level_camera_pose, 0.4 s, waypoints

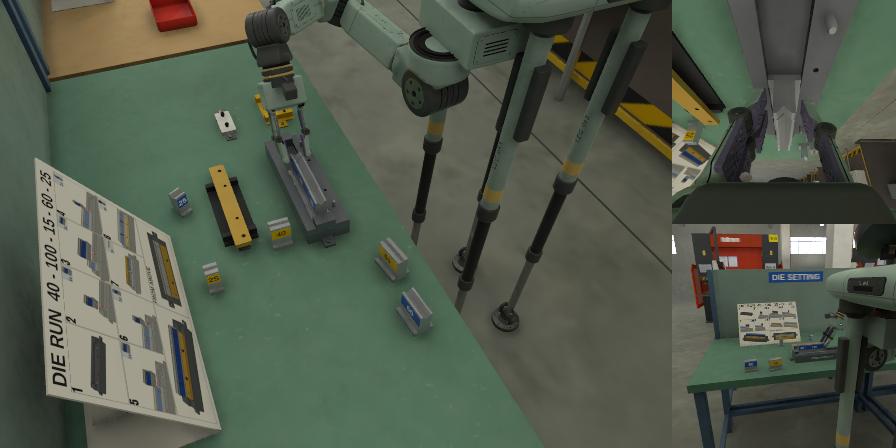R -89 736 857, 18 86 -48, 93 0 37, 37. Base. Camera 824, 0 75 66, 100 0 0
R478684464518586452593500537037 B500500500

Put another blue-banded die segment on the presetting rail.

R478682465519586453593499537036
